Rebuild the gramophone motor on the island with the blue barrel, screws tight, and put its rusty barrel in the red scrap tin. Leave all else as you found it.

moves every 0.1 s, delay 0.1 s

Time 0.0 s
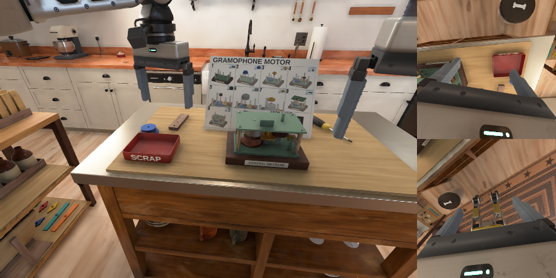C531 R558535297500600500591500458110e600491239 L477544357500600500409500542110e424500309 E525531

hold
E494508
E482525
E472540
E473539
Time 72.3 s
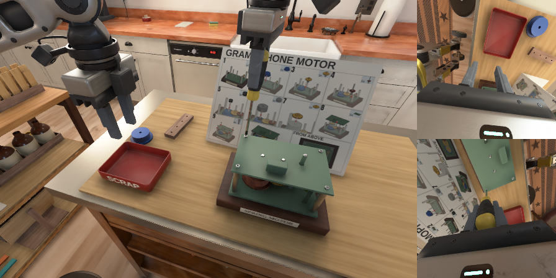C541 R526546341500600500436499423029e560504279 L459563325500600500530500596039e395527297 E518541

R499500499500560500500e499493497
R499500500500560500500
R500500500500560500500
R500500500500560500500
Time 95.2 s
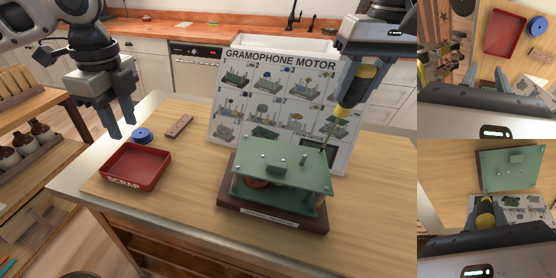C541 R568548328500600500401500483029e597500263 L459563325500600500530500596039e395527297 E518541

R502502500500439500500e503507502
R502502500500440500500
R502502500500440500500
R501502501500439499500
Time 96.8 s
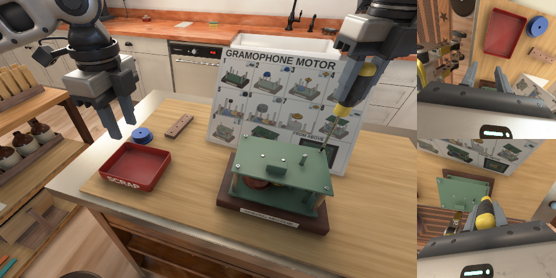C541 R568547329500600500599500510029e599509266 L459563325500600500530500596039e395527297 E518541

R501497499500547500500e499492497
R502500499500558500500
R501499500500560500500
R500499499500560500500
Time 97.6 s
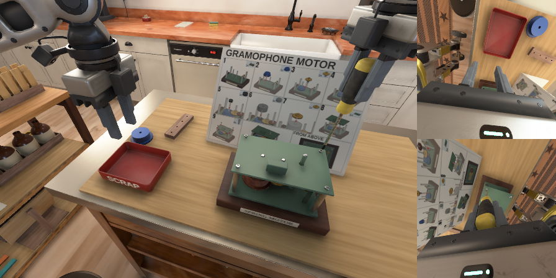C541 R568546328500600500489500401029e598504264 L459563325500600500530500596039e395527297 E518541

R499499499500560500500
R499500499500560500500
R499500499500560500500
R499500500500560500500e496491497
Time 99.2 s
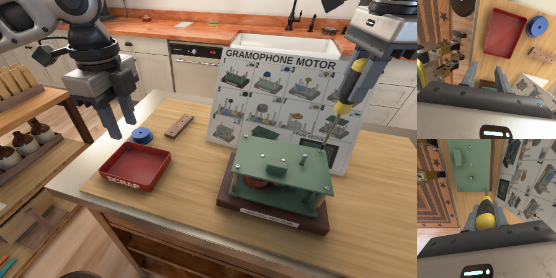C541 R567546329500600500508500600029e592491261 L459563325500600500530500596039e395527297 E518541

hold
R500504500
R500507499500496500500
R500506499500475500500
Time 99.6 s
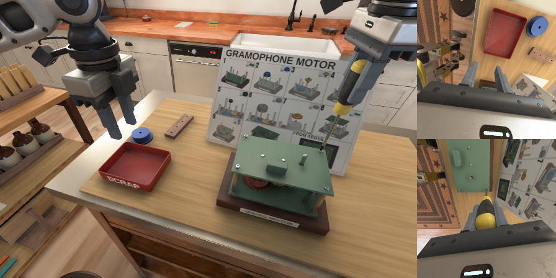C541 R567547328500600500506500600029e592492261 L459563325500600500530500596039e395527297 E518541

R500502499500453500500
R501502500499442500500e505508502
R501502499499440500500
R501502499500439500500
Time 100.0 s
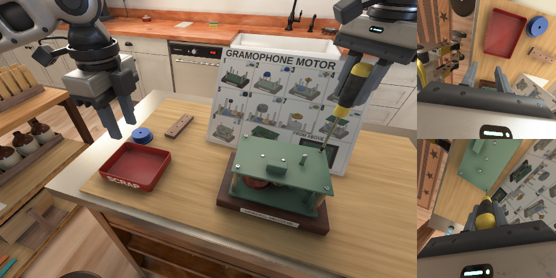C541 R567547328500600500435500576029e594495261 L459563325500600500530500596039e395527297 E518541

R501502499500439500500
R501502500499439500500
R501502500499439500500
R502502500500439500500e505508501
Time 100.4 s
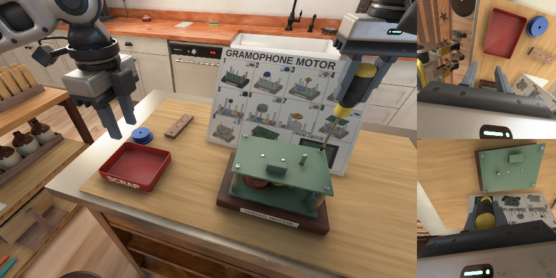C541 R567547328500600500400500496029e597499263 L459563325500600500530500596039e395527297 E518541

R502502499500440500500
R502502500500440500500
R502502501499439500500
R502502501499439500500
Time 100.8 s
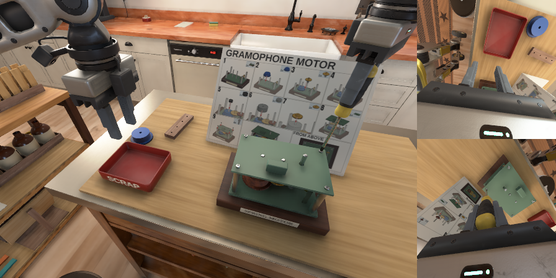C541 R568547328500600500440500420029e599503263 L459563325500600500530500596039e395527297 E518541

R501502501500439500500e502506502
R501502501500439500500
R501502501500439499500
R500502501500439499500
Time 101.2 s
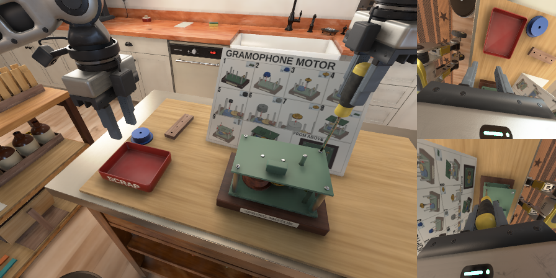C541 R568547328500600500526500403029e599506265 L459563325500600500530500595039e395527297 E518541

R500502501500440500500
R500502501500440500500e500505502
R500502501500439500500
R500502501500439500500
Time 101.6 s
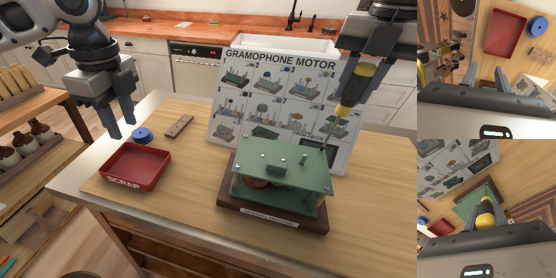C541 R568547329500600500591500459029e599508266 L459563325500600500530500596039e395527297 E518541

R499502501500443500500
R499498501500464500500
R500494501500490500500
R500494500500522500500
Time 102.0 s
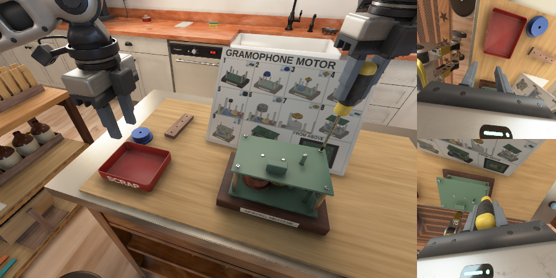C541 R568546329500600500599500510029e599509266 L459563325500600500530500596039e395527297 E518541

R501497499500547500500e499492498
R501499500500558500500
R501499500500560500500
R501500499500560500500
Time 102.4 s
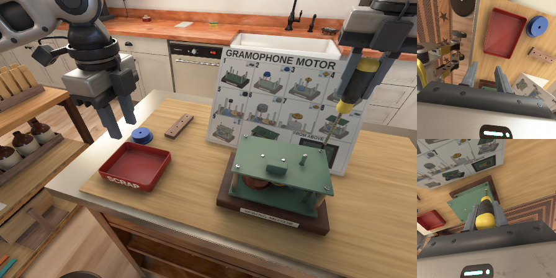C541 R568546329500600500578500438029e599507265 L459563325500600500530500596039e395527297 E518541

R500500499500560500500
R500499499500560500500e499491496
R500500499500560500500
R500500499500560500500
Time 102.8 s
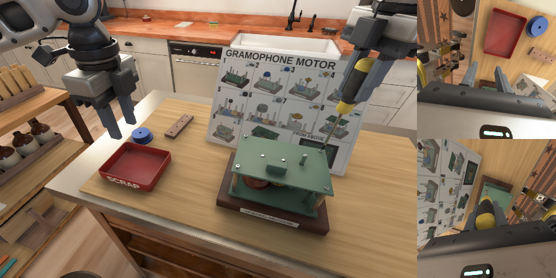C541 R568546328500600500489500401029e598504264 L459563325500600500530500596039e395527297 E518541

R500500499500560500500
R499499499500560500500
R498499499500560500500e497490496
R499500499500560500500
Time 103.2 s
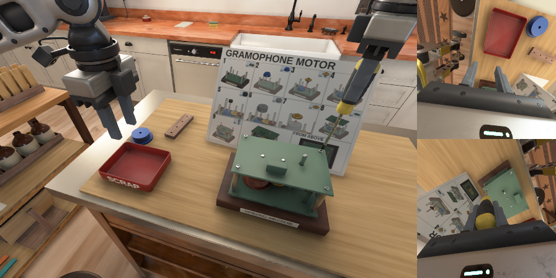C541 R568546328500600500422500437029e597501263 L459563325500600500530500596039e395527297 E518541

R499500499500560500500
R499500500500560500500
R499500501500561499500
R499500501500561500500e494490497
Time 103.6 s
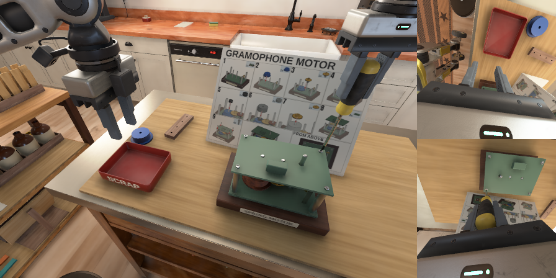C541 R567546328500600500402500521029e596498262 L459563325500600500530500596039e395527297 E518541

R499500500500560500500
R500499500500560500500
R500499501500560500500
R500500501500560500500
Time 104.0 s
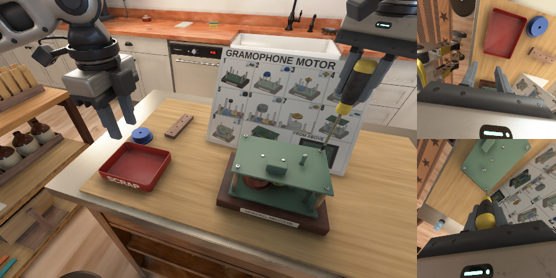C541 R567546328500600500456500590029e594494261 L459563325500600500530500596039e395527297 E518541

R500501501500556500500e492490498
R500504501500535500500
R500506500500509500500
R499506499500477500500
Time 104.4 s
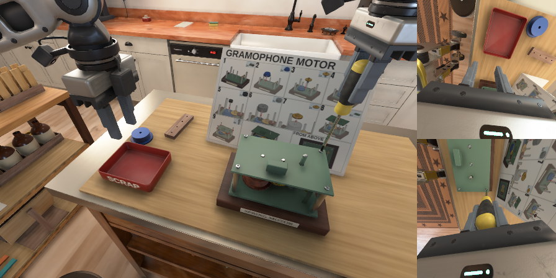C541 R567547328500600500502500600029e592492261 L459563325500600500530500596039e395527297 E518541

R500502499500453500500
R500502499499442500500
R501502499499439500500
R501502499500439500500
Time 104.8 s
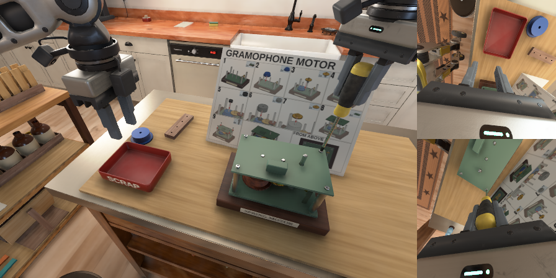C541 R567547328500600500427500568029e595495262 L459563325500600500530500596039e395527297 E518541

R502502499500439500500e506508501
R502502500499439500500
R502502500499439500500
R502502500500438500500
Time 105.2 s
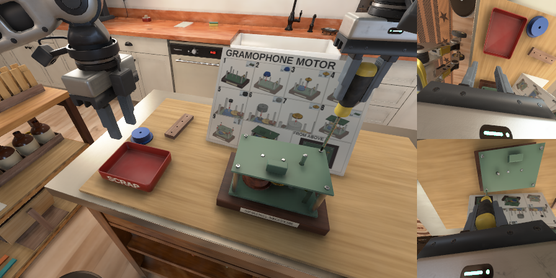C541 R568547328500600500400500497029e597499262 L459563325500600500530500596039e395527297 E518541

R502502499500438500500
R502502500500439500500
R502502501499439500500e502506502
R501502501499439500500
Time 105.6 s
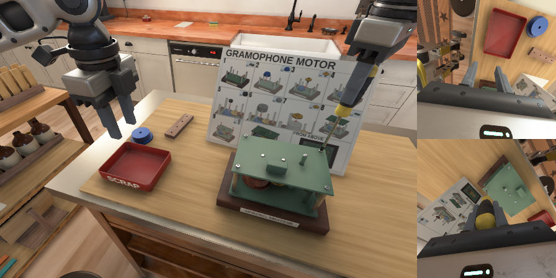C541 R568547328500600500450500414029e598503263 L459563325500600500530500596039e395527297 E518541

R501502501500439499500
R501502501500439500500
R501502501500439500500
R501502501500439500500
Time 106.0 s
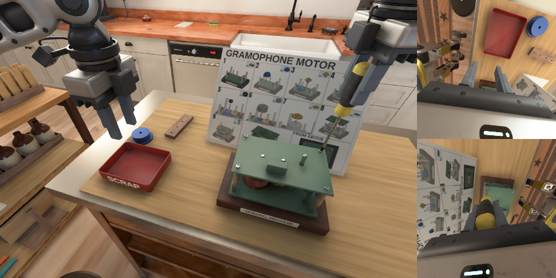C541 R568547328500600500536500407029e599506265 L459563325500600500530500596039e395527297 E518541

R501502501500438500500e501505502
R500502501500438500500
R500502501500439500500
R499502501500439500500
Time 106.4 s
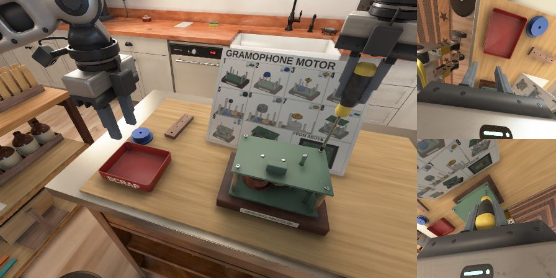C541 R568547329500600500591500459029e599508266 L459563325500600500530500596039e395527297 E518541

R499502501500443500500
R500502501500463500500
hold
R500502500500497500500
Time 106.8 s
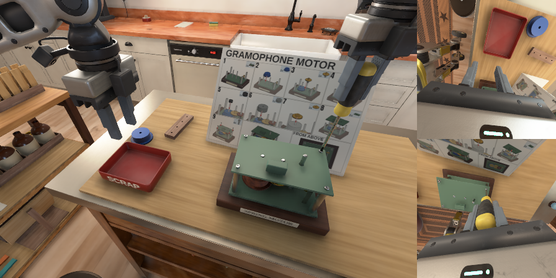C541 R568547329500600500599500512029e599510266 L459563325500600500530500596039e395527297 E518541

hold
hold
R500498500
R500494500500504500500
R501493500500524500500
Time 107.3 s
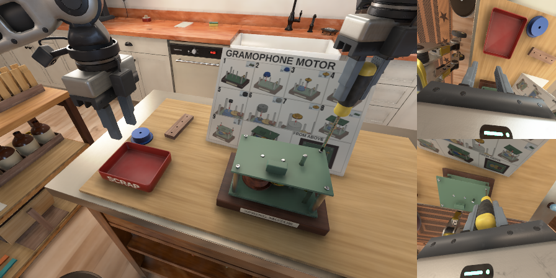C541 R568547329500600500599500512029e599509266 L459563325500600500530500596039e395527297 E518541

R501497500500547500500e498492498
R501500500500558500500
R501500500500560500500
R501499499500560500500
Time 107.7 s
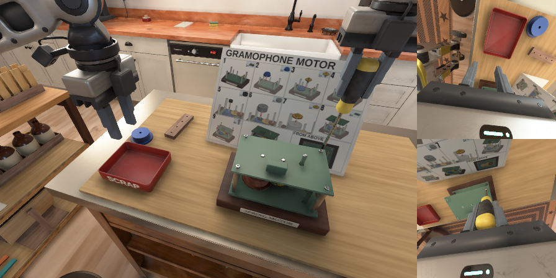C541 R568546329500600500585500447029e598507265 L459563325500600500530500596039e395527297 E518541

R501499499500560500500
R500500499500560500500e499492496
R500500499500560500500
R500499499501560500500
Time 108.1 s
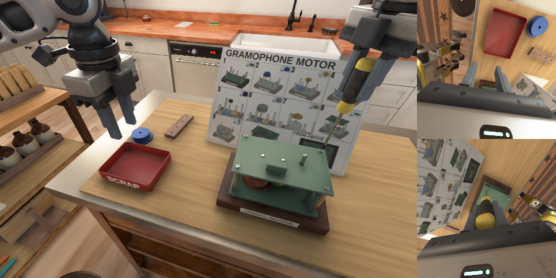C541 R568546328500600499512499401029e598504264 L459563325500600500530500596039e395527297 E518541

R499500499501560500500
R500500499500560500500
R499500499500560500500e497490497
R499500500500560500500
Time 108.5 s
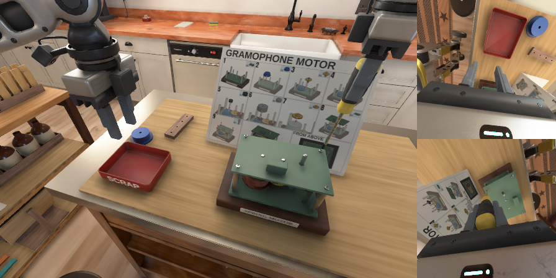C541 R568546328500600500430500429029e598501263 L459563325500600500530500596039e395527297 E518541

R499499499500560500500
R499500500500561500500
R499500500500561500500
R499500500500560500500e494490497
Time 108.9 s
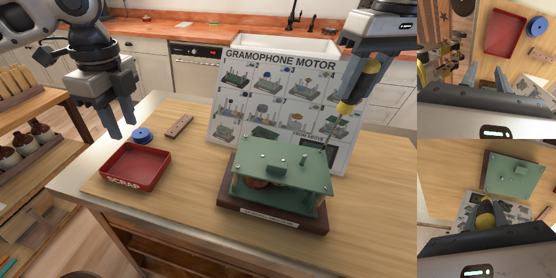C541 R568546328500600500401500511029e596498262 L459563325500600500530500596039e395527297 E518541

R499500501500560500500
R499499501500560500500
R499499501500560500500
R500500501500560500500
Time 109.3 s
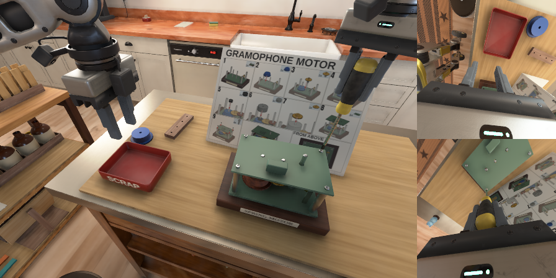C541 R567546328500600500446500584029e593494261 L459563325500600500530500596039e395527297 E518541

R500501501500556500500e492489497
R500504500500535500500
R500506500500509500500
R500506499500477500500
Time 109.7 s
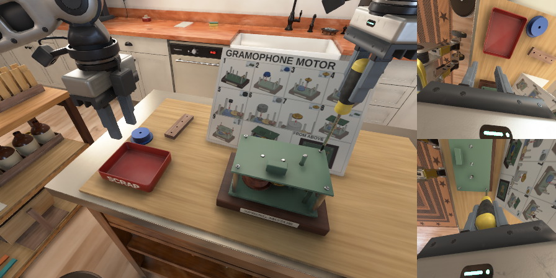C541 R567547328500600500507500600029e592491261 L459563325500600500530500596039e395527297 E518541

R500503499500453500500
R500502499500442500500
R501502499499439500500
R501502499499439500500
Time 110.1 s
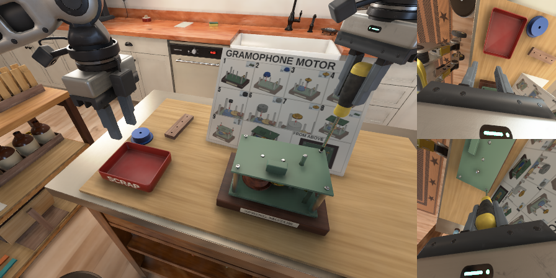C541 R567547328500600500443500582029e595495261 L459563325500600500530500596039e395527297 E518541

R501502499499439500500
R502502499500439500500e505507501
R502502499500439500500
R502502500499439500500
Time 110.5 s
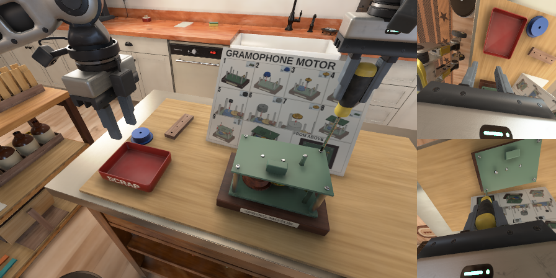C541 R568547328500600501400500507029e597498262 L459563325500600500530500596039e395527297 E518541

R502502500499439500500
R502502500499439500500
R502502500500439500500
R501502500500439500500e503507502
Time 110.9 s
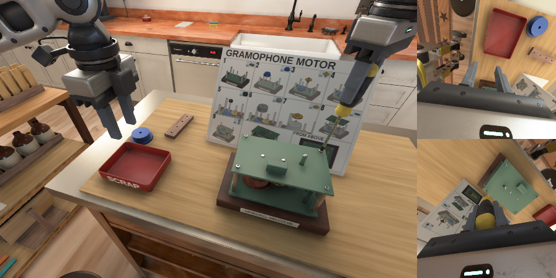C541 R568547328500600500441500420029e599503263 L459563325500600500530500596039e395527297 E518541

R501502501500439500500
R501502501499439499500
R501502501499439500500
R501502501500439500500
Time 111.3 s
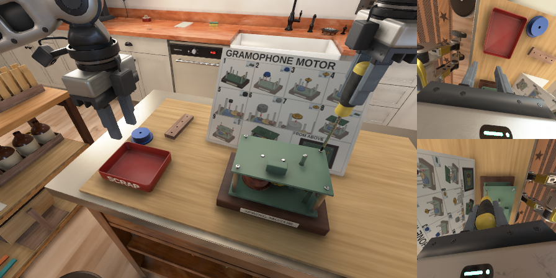C541 R568547328500600500515500401029e599506265 L459563325500600500530500596039e395527297 E518541

R501502501500439500500e501505502
R500502501500439500500
R499502501500439499500
R499502501500439499500
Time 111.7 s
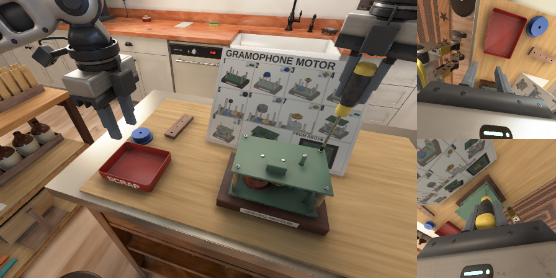C541 R568547329500600500586500449029e599508266 L459563325500600500530500596039e395527297 E518541

R500502501500443500500
R500498501500464500500
R500494500500490500500
R500494500500522500500e497492499
